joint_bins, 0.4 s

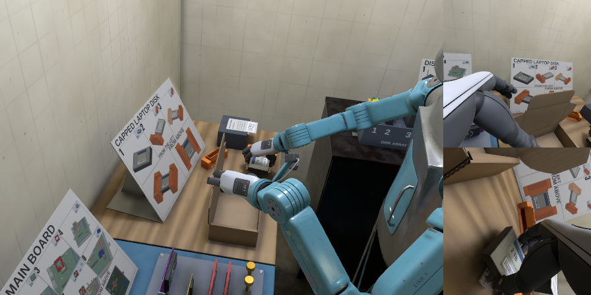R joints 45 31 -59 96 4 -81 36, 548 -226 40, 8 -46 -89, 99 16 1, 63, tips 21 7 125, 22 85 125, 4 85 125. L joints 36 38 -8 115 62 -72 56, 532 192 292, 10 -77 -63, -99 -12 -1, 96, tips 15 12 123, 21 -106 124, 4 -106 125. Torso joints 324. Base. Camera 390 929 939, 20 -78 -59, -95 -30 7

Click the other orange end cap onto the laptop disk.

128 128 128 128 128 128 128 169 127 95 134 129 150 131 128 140 130 128 128 128 128 128 128 128 255 128 128 128 128 128 128 128 128 128 128 128 128 128
